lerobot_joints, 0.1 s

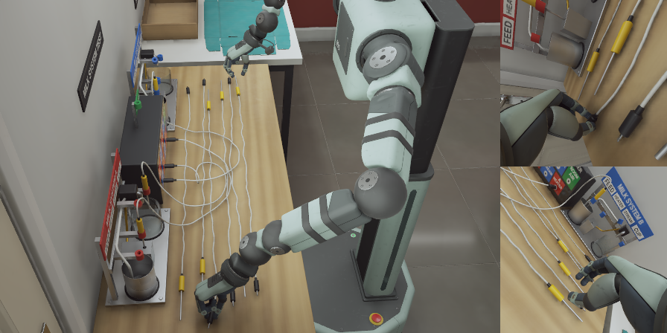R joints 130 50 -23 124 -24 29 -67, 369 -375 81, -1 -3 -100, 100 6 -1, 22, tips 13 22 105, 20 57 105, 5 56 105, -8 34 55. L joints 54 74 86 89 11 29 -99, 473 488 13, 3 33 -94, -100 2 -2, 0, tips 11 -30 104, 15 -48 106, 6 -37 54, -9 -32 49. Torso joints 833. Base. Camera 437 1113 1039, -6 -73 -68, -100 7 1
{"right_j1.pos": 129.7, "right_j2.pos": 50.2, "right_j3.pos": -23.1, "right_j4.pos": 123.9, "right_j5.pos": -24.4, "right_j6.pos": 28.7, "right_j7.pos": -67.2, "right_grip.pos": 27, "right_thumb_x.pos": 12.9, "right_thumb_y.pos": 22.0, "right_thumb_z.pos": 104.7, "right_index_x.pos": 20.5, "right_index_y.pos": 56.7, "right_index_z.pos": 105.4, "right_middle_x.pos": 5.1, "right_middle_y.pos": 56.2, "right_middle_z.pos": 105.0, "right_ring_x.pos": -8.2, "right_ring_y.pos": 33.9, "right_ring_z.pos": 55.2, "left_j1.pos": 54.1, "left_j2.pos": 74.2, "left_j3.pos": 85.9, "left_j4.pos": 88.7, "left_j5.pos": 11.3, "left_j6.pos": 28.6, "left_j7.pos": -98.9, "left_grip.pos": 0, "left_thumb_x.pos": 11.2, "left_thumb_y.pos": -30.1, "left_thumb_z.pos": 104.2, "left_index_x.pos": 14.6, "left_index_y.pos": -47.8, "left_index_z.pos": 105.9, "left_middle_x.pos": 5.7, "left_middle_y.pos": -36.8, "left_middle_z.pos": 54.4, "left_ring_x.pos": -8.8, "left_ring_y.pos": -31.9, "left_ring_z.pos": 48.9, "t1.pos": 832.8, "forward.pos": 0.0, "left.pos": 0.0, "turn_left.pos": 0.0}

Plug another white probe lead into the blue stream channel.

{"right_j1.pos": 129.7, "right_j2.pos": 50.2, "right_j3.pos": -23.0, "right_j4.pos": 123.9, "right_j5.pos": -24.3, "right_j6.pos": 28.7, "right_j7.pos": -67.1, "right_grip.pos": 28, "right_thumb_x.pos": 13.1, "right_thumb_y.pos": 21.7, "right_thumb_z.pos": 103.9, "right_index_x.pos": 20.6, "right_index_y.pos": 57.2, "right_index_z.pos": 104.7, "right_middle_x.pos": 5.0, "right_middle_y.pos": 56.3, "right_middle_z.pos": 105.0, "right_ring_x.pos": -8.2, "right_ring_y.pos": 33.9, "right_ring_z.pos": 55.3, "left_j1.pos": 54.0, "left_j2.pos": 74.0, "left_j3.pos": 85.9, "left_j4.pos": 88.4, "left_j5.pos": 11.4, "left_j6.pos": 28.4, "left_j7.pos": -98.9, "left_grip.pos": 1, "left_thumb_x.pos": 15.6, "left_thumb_y.pos": -48.3, "left_thumb_z.pos": 97.1, "left_index_x.pos": 16.2, "left_index_y.pos": -32.1, "left_index_z.pos": 99.7, "left_middle_x.pos": 5.7, "left_middle_y.pos": -36.8, "left_middle_z.pos": 54.7, "left_ring_x.pos": -8.8, "left_ring_y.pos": -31.8, "left_ring_z.pos": 48.9, "t1.pos": 832.7, "forward.pos": 0.1, "left.pos": 0.1, "turn_left.pos": 0.0}
